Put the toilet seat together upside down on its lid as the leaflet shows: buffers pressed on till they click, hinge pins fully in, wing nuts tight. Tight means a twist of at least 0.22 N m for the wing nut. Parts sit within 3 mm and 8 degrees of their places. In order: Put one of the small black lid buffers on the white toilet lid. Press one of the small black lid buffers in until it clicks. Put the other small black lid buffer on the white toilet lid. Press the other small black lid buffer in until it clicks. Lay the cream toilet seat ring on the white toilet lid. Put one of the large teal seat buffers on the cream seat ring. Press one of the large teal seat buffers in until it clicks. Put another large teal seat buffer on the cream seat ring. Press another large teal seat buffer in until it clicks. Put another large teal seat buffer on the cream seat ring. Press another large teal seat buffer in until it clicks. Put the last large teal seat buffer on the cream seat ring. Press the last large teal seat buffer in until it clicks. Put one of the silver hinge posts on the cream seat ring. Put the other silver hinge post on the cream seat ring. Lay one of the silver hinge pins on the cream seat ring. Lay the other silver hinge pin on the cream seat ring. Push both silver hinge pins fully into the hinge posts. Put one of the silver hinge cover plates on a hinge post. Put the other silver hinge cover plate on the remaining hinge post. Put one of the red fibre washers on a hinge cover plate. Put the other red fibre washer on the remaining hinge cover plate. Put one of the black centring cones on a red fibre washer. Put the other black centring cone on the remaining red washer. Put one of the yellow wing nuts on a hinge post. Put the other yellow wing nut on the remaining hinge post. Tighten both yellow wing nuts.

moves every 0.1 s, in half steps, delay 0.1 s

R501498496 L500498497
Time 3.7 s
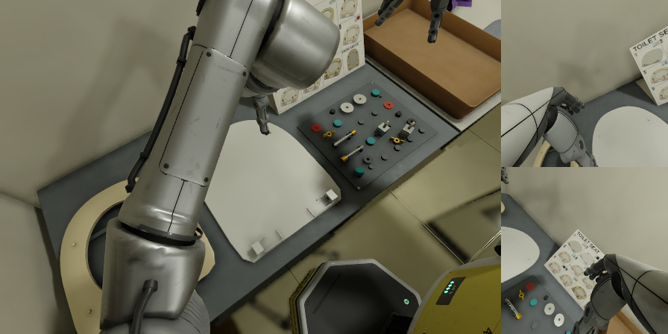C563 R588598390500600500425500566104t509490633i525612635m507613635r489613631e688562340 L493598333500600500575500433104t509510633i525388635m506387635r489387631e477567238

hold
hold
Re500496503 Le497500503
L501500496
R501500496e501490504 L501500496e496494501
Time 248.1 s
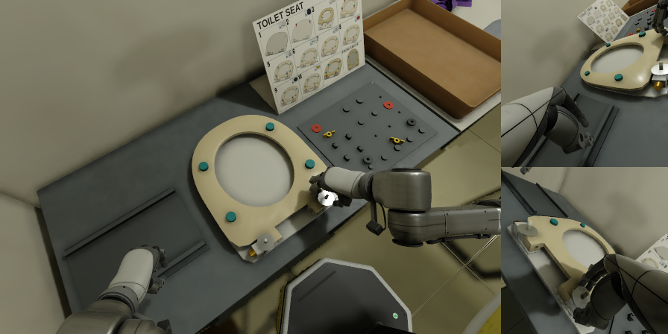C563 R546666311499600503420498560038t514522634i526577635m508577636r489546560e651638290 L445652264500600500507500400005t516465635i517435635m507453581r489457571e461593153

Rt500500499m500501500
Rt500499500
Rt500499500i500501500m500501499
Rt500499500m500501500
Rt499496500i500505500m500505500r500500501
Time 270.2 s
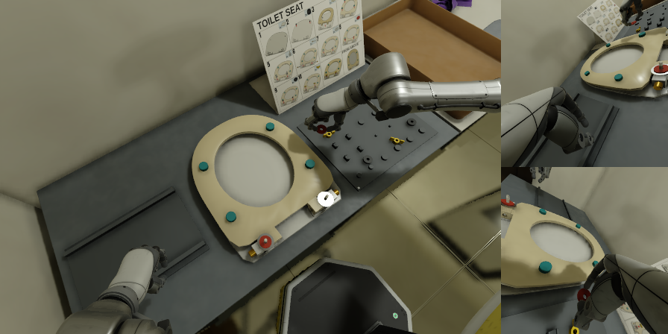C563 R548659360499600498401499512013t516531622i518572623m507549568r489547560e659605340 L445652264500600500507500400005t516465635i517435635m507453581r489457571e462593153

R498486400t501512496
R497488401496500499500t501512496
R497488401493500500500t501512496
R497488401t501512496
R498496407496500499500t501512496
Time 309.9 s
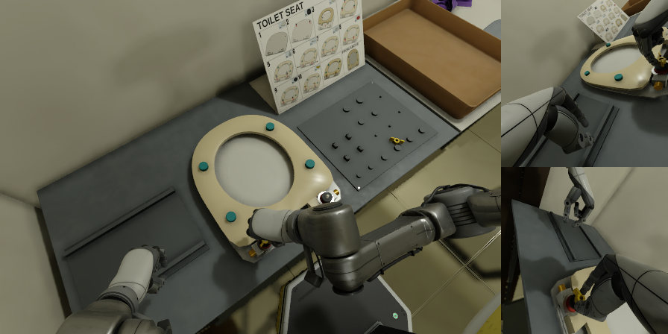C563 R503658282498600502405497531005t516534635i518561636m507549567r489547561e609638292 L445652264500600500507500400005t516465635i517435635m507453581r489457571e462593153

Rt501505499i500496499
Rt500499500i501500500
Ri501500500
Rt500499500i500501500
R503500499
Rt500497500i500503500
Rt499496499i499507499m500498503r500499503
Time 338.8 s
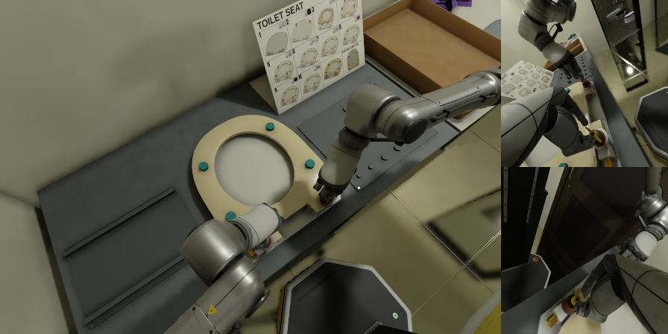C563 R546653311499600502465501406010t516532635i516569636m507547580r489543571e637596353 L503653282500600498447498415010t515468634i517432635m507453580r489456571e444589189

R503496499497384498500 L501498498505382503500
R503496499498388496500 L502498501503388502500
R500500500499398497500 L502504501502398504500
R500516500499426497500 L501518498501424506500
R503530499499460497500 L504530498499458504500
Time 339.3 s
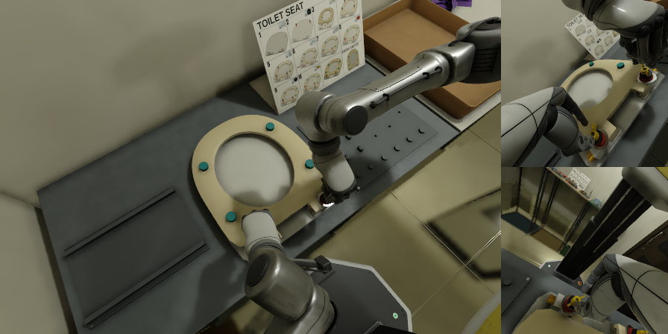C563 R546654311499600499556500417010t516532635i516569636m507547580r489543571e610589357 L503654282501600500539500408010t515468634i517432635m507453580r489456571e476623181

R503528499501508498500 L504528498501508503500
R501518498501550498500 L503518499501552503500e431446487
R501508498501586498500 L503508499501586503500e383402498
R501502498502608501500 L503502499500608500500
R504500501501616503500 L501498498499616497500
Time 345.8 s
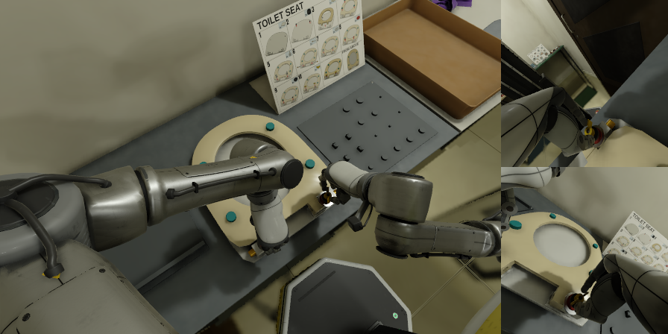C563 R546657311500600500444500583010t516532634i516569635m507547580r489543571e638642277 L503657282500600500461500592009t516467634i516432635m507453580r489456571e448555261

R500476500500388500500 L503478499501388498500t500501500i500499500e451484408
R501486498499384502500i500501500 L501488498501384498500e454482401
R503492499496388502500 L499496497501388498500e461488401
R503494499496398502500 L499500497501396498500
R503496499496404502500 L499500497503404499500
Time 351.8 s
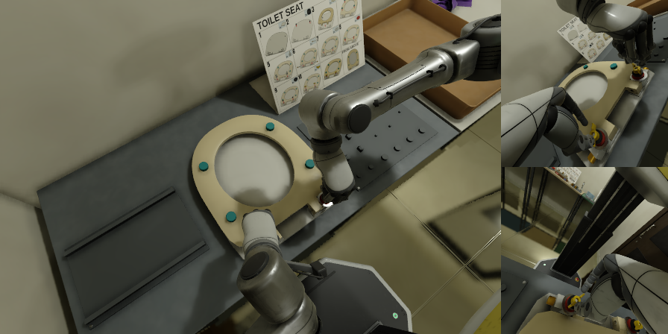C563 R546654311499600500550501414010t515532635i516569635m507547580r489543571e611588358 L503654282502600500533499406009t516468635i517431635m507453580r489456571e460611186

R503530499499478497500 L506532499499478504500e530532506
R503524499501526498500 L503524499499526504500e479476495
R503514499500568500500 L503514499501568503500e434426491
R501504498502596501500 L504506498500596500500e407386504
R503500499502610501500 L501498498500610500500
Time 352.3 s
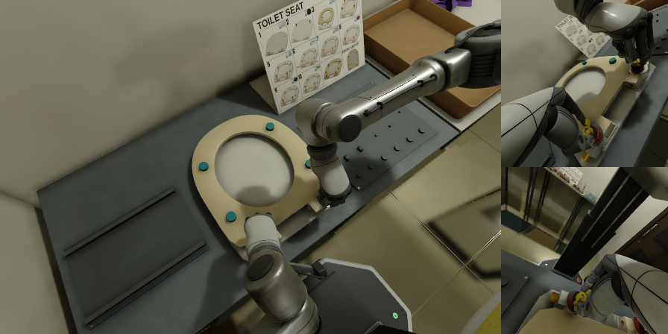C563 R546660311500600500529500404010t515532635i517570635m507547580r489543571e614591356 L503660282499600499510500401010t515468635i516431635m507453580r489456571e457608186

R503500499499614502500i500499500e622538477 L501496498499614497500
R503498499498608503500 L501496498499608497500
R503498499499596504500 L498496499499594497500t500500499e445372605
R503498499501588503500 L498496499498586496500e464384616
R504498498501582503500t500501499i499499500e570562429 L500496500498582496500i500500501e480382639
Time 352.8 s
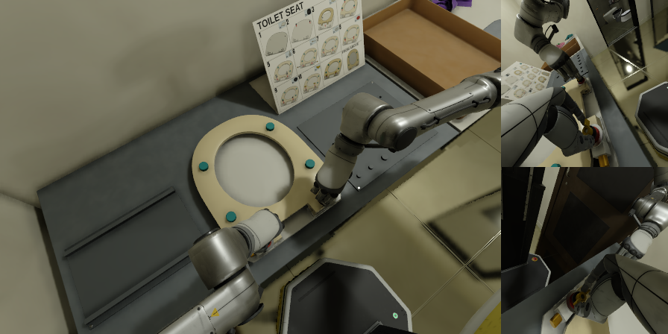C563 R546660311501600500437500423011t515531635i517569635m507547580r489543571e642601349 L503660282498600501423499436010t516468634i516431635m507453580r489456571e436573203

R502498497502576504500 L500496500497576498500
R501498498503574502500 L497496501497572501500e514410638
R501498498502582501500t500502500 L499496502498582503500i500501500e521472594
R501498496502600501500 L504494498497600501500i500502499
R501498496504612501500 L505494496496614499500t500500501i500503499
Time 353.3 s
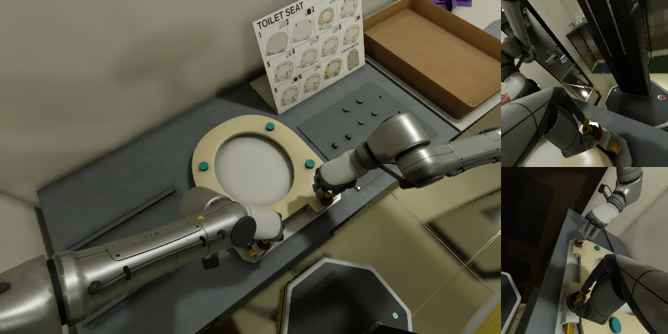C563 R546660311501600498400501499010t515532634i516569636m507547580r489543571e656625318 L503660282499600502402499518011t516468634i516430636m507453580r489456571e437552238

R501498498504618501500 L507496497496618499500e545516604
R503498499504616501500 L506496499496616502500
R503498499503612499500e415550348 L503496499496612502500e554502598
R502498497504596498500t500502500e421528410 L503498499496594502500
R502498497504568498500 L503498499498566503500
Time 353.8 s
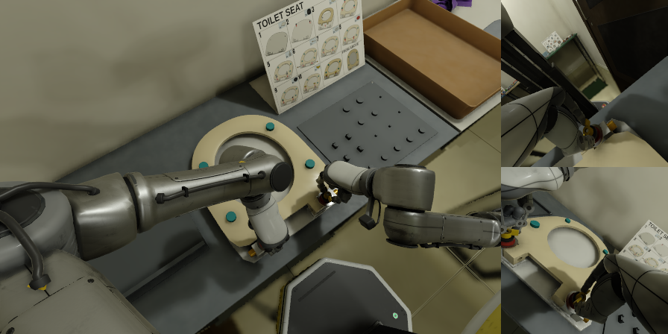C563 R546660311499600498447501585010t516532634i516569636m507547580r489543571e640642278 L503660282501600501464500593011t515469635i516431636m507453580r489456571e449554262

R501492498504526498500 L503492499499526502500t500498499
R501482498503478499500 L503482499499480502500i500502499
R500474500501438498500t500501499 L504474498499438502500
R500472500500406500500 L503472499500406500500e455482431
R500476500499388502500t500499500i500501500 L500476500501388498500t500501500i500499500e448480409
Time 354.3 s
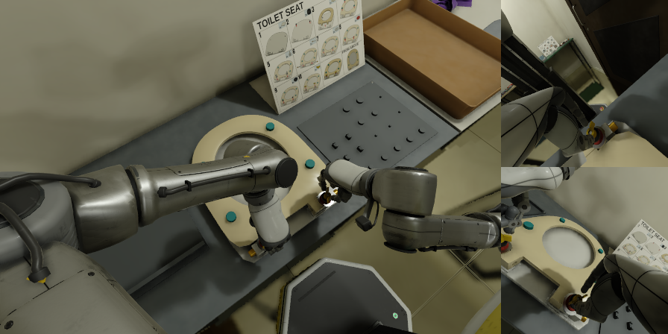C563 R546656311501600500425500566008t516534634i516569636m507547580r489543571e645639289 L503655282499600500438499579008t516467634i517433635m507453580r489456571e445551256

R503484499499382502500e564432662 L501488498501384498500e451486401
R504492498497388501500e544418659 L501496498501390498500e461488408
R503494499497400501500t500499500 L499498497501400498500
R503494499496410502500 L499500497503408499500
R501496498496416502500 L502500497504416498500e480516419
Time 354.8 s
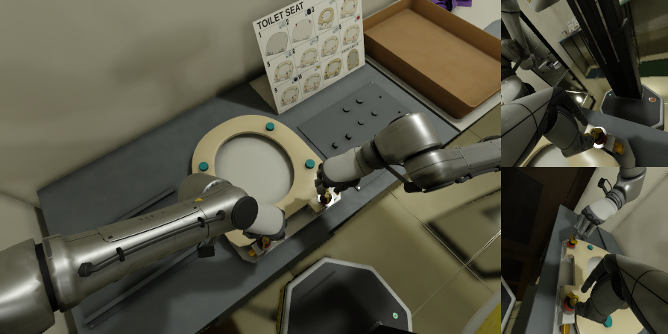C563 R546654311501600502402501480010t516532634i516569636m507547580r489543571e655623322 L503654283498600499400498499009t516468634i517432635m507453580r489456571e436547237

R500496500496422502500 L506496495503424495500e482566384
R501496498496424499500 L506496495502424497500e493604362
R501496498497420498500e439430572 L503500495503420499500
R501496498498412499500 L501500496504412501500
R501496498497406501500 L499500497506404502500
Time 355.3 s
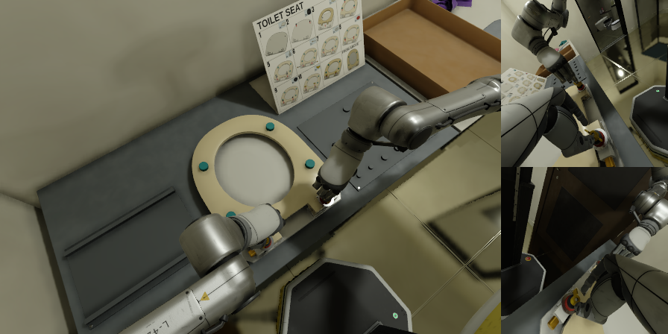C563 R546654311500600502450501413010t515532634i516569636m507547580r489543571e641599351 L504653282500600498434498425009t516468634i517432635m507453580r489456571e436572201

R501496498497396498500e392458538 L501500498505394503500
R501496498498388496500 L501500498503388502500
R500496500498388499500 L501500498503388502500
R501500498498398499500e388464508 L501504498503396502500e600632498
R501516498499424497500 L504516498502424504500
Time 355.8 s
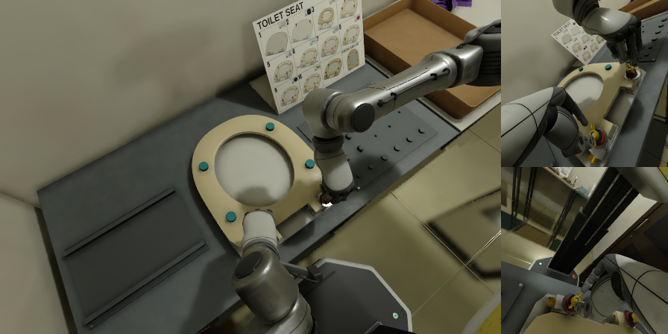C563 R546654311498600500538500407010t515532634i516569636m507547580r489544571e618591357 L503654282502600499519499402009t516468634i517432635m507453580r489456571e453602186

R503526499499454497500 L506528499501454506500
R503518499501478498500 L504520501499478504500
hold
L503500499
hold
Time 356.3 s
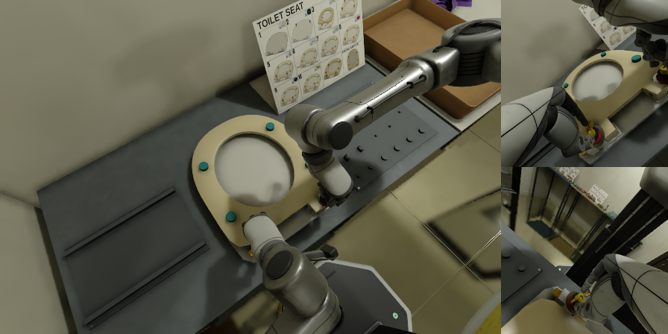C563 R546658311500600500564500423010t515532634i516569636m507547580r489543571e606589356 L503658282500600500548500412009t516468634i517432635m507453580r489456571e466617187

R502500497500506500500 L501500498500506500500
R502506497500530500500 L501508498500530500500
R504510498500558500500 L503512499500558500500e437434489
R503508499500588500500 L503508499500588500500e409394498
R503502499501608503500 L501500498501608498500e397366519
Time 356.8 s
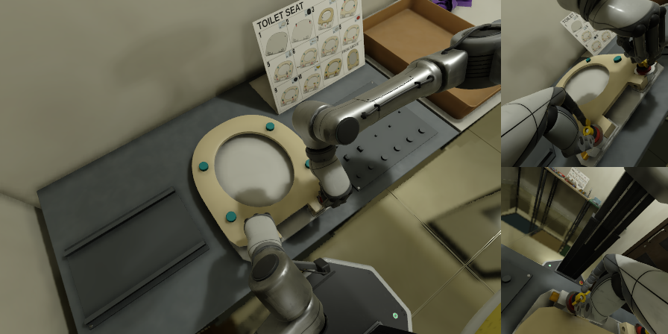C563 R546660311501600500537500407010t515532634i516569636m507547580r489543571e612591356 L503660282499600499518499402010t515468634i517431635m507453580r489456571e460611186

R504500501501614503500 L501498498499614497500i500499501
R504500501499610502500t500501500i500499500 L501498498499610497500
R503500502498600503500 L500496500499598497500t500499501
R503498499499590504500 L498494499498588496500i500501500e456380610
R504498498501584503500 L500496500498584496500e474386627
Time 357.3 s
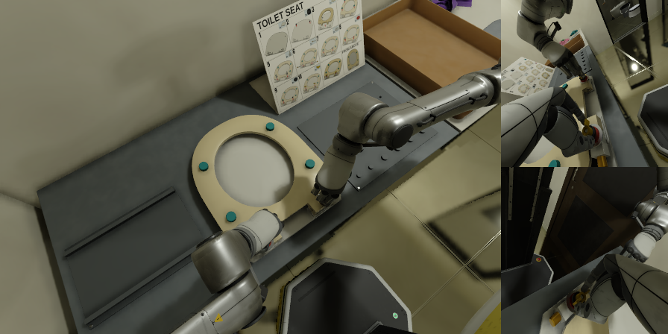C563 R546660311501600499435500424011t515532634i517570636m507547580r489543571e645602348 L503660282498600500422499437010t515468635i516430636m507453580r489456571e435570207

R503500499502578501500 L503496499498578496500
R503500499503574502500t500501500i499499499e548574412 L497496501497574501500e510390652
R501500498502576504500 L496496502498576503500t500499499i500502499e519450610
R502498497502592501500 L503496499497592501500
R501498496503610499500t500501500i500499500 L505496496496610499500
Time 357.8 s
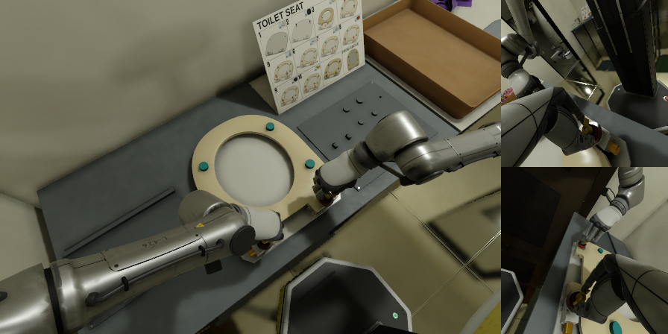C563 R546660311501600498400500490010t515532634i516570635m507547580r489543571e657623322 L503661282499600502400499510010t516468634i516430636m507453580r489456571e437552237

R499498497504616501500i500498500 L507494497496616499500
R501500498504616501500 L506496499496616499500e550512604
R504498498503614499500 L503496499496614502500
R504498498504606498500t500502500e417534388 L503496499498604503500
R502498497504578498500e432516444 L503498499498578503500
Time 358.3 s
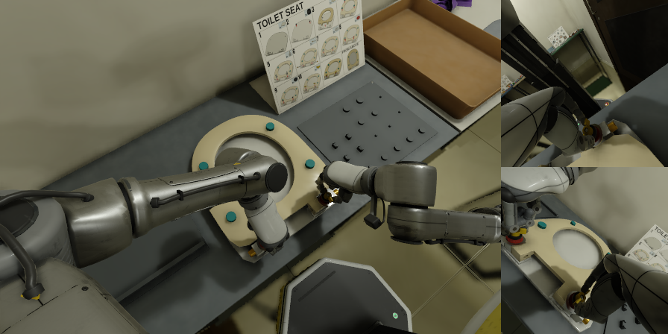C563 R546660311499600498436501576011t515531635i516569636m507547580r489543571e646640283 L503660282501600501451499587010t515468634i516431635m507453580r489456571e446555256

R501496498504544498500 L503496499498546503500
R501488498504498498500 L503486499499498502500
R501478498501454498500t500503499 L503476499500454500500t500498500e479488471
R501472498500416500500e554480591 L504472498500418500500i500502500e459480440
R500472500500392500500t500500499e569462630 L504472498500394500500t500499500e448480416
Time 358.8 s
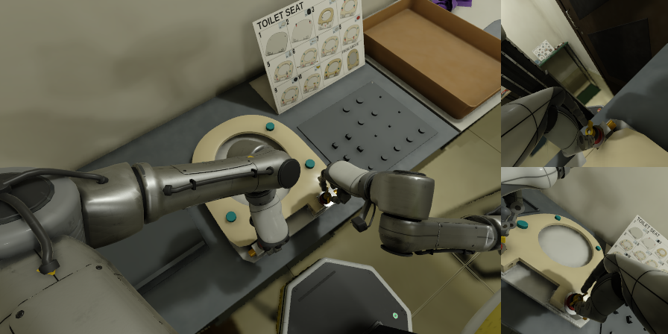C563 R546656311500600500430500572008t516534634i516568635m507547580r489543571e644640285 L503656282499600500446499584008t516467634i516432635m507453580r489456571e446552258

R500480500500384500500t500499500i500501500e568438663 L501482498500384500500t500501500i500499500e448486402
R503490499499384502500e556418674 L498494499501384498500e456488402
R503496499496396502500e534410659 L500498500502394497500
R503496499494406501500t500499500 L499500497502406497500
R503496499497414501500 L499500497503414499500
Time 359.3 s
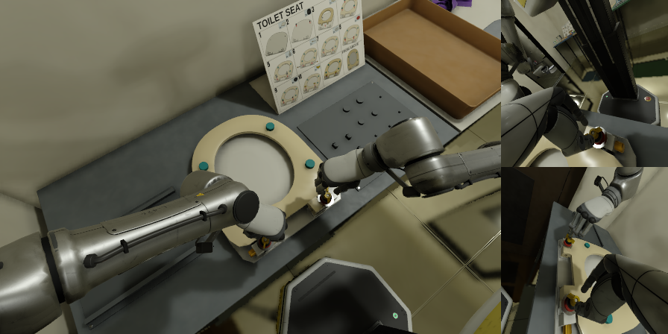C563 R546654311501600501402501479009t516532634i517569635m507547580r489544571e655620327 L503654283499600499400499498009t516468634i517431635m507453580r489456571e435547235

R503496499497420501500 L505498496504420498500e482548398
R501496498496422499500e462424588 L509496494502424497500
R499496497496422499500 L503498492504422498500
R501496498497416501500 L502500497506414499500
R501496498497410501500 L501500498504408501500
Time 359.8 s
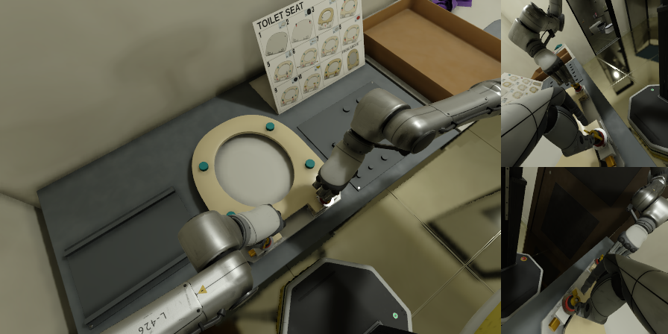C563 R546654311500600501438501422010t515532634i517569635m507547580r489544571e647603346 L504654282500600498423499436010t516468634i517431635m507453580r489456571e433562211

R501496498497400498500e396454543 L501500498503398502500
R500496500498388496500 L501500498503388502500
R500496500498386499500 L501498498505386503500
R501496498498392499500 L501500498505390503500
R504508498499414497500 L503512499503412502500
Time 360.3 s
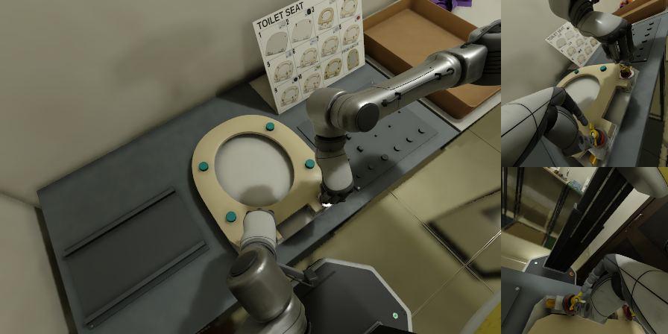C563 R546654311498600500540500408010t515532634i517569635m507547580r489544571e615589357 L503654282501600500522499402010t516468634i517431635m507453580r489456571e457607186

R503526499501442496500 L504528498501442503500e570574511
R501528498 L506528499499474504500
R501520498500502500500 L503520499499502504500
R501510498500518500500 L503512499501518503500
R503502499500528500500 L503502499502528501500
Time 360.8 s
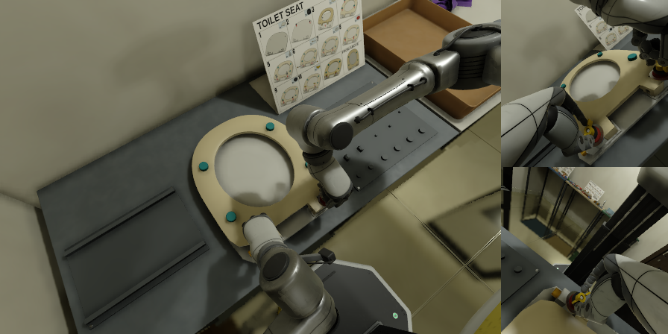C563 R546660311500600500557499418010t515532634i517569635m507547580r489543571e608591355 L503660282500600500540500408010t516468634i517431635m507453580r489456571e464615186

R503498499502530501500 L501498498500530500500
R503498499502526501500 L501498498500526500500
R503498499500520500500 L501498498500520500500
R501498498499512502500t500501500 L501498498500514500500
R501500498499506502500
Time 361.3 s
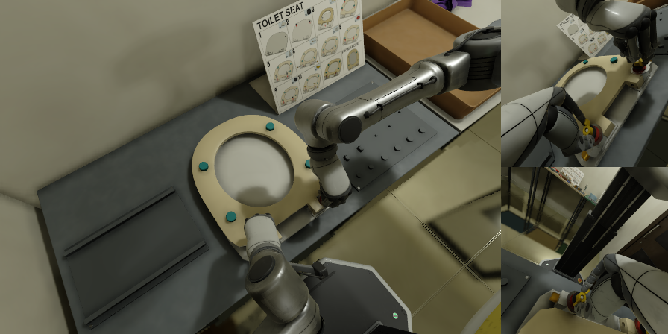C563 R546660311500600500538500408011t515531634i517569635m507547580r489543571e614593355 L503660282499600500520500402010t515468634i516430635m507453580r489456571e458609185

Rt500502500
R503498499500502500500i499500500 Li500501500
Rt500502500
Rt500503500
R501500498500504500500i500498500 L500498500500506500500t500499500i500502500
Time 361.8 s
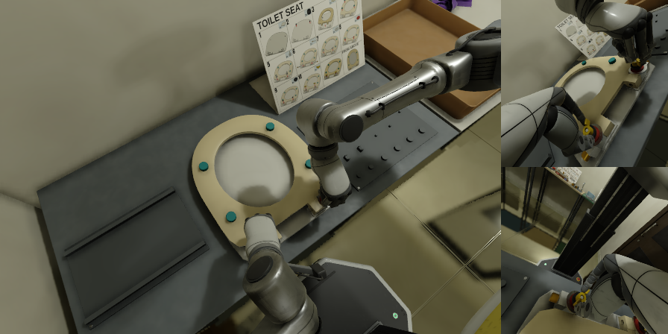C563 R546660311500600500537500407011t515531635i516569635m507547580r489543571e615593355 L503660282499600500519500402010t515468634i516430636m507453580r489456571e458608185

R503500499500518500500t501507498i501494498 L500500500500520500500t501495499i501505499
R503502499500534500500t501513497i501489497m500500497r500500497 L501500498500534500500t501489497i502511497m500500497r500500497
R503502499500550500500t501513497i501488497 L500500500500550500500t501485496i502515496e448434515
R503500499500562500500t501513496m500500496r500500497 L502500501498564499500t501487496i502513496m500500496r500500497
R503500499499570502500t501512496m500500497r500500497 L503498499498570499500t501489497m500500497r500500497
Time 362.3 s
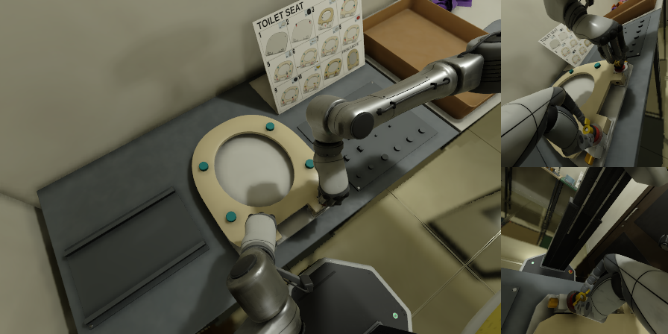C563 R546660311500600500508500400007t516533634i517566635m507547577r489544569e621594355 L503660282499600500489500401006t516465634i517433635m507453577r489456569e451600186

R503502499499572502500t501509498i501493498m500500497r500500497 L503498499499572497500t501491497i502510497m500500497r500500497
R504500501501574503500t501507499i501495499m500500497r500500497 L503498499499572497500t500492498i501509498m500500497r500500497
R504500501502574501500t501507499i500496499m500500497r500501497 L503498499499574497500t500492498i501508498m500500497r500499497
R504502501500574500500t501506499i499497499r500501499 L503498499498574499500t500492499m500500497r500499497
R504502501499574502500i499498499m499500500r500501501 L504498501498572499500t500493499i501508498m500500497r500499497e472374641
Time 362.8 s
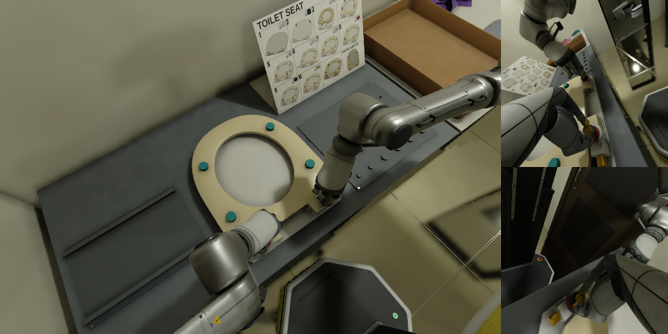C563 R546660311501600500439501420010t515531635i519566635m507547572r489544564e644602348 L503660282499600501425500434007t516465634i516431636m507452572r489455563e435570206

R504502501501570503500t501505499m500500502r500500502 L506498502498570499500t500494499i501507498m500500497r500499498
R504502501501564503500i498499500m500500503r500500503e549560429 L504498501498566499500t500495499i501506499m499500499r500499500e516360683
R506502499502554501500m500500503r500499503 L502500501497554501500t500496499i501505499m499500502r500500502e535380672
R506502499502546501500i497500500m500500503e517530458 L501500503498542503500t500498499i501505499m500500504r500501503e537424622
R504502501502540501500t501505499r500500502e519540448 L504500501498538503500i501506499m500500504r500501504
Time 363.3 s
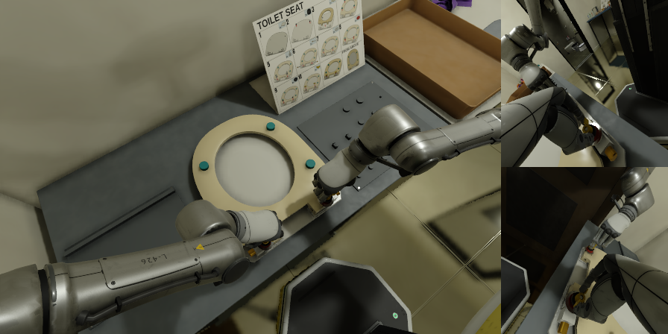C563 R546660311500600500408500460011t515530635i520566636m507547576r489544568e654613334 L502660283500600501402500478007t516464634i516428636m507453572r489455564e438542241

R503502502502536501500m500500502r500500501 L511498495497538501500m500500504
R502502501502534501500r500500501 L509498494497534501500i501506499r500501503
R502502501500532500500 L509498494497532501500t500499500m500500502
R503502502500526500500i497501500m500500501r500500501 L509498494497526501500m500500502
Lr500500501
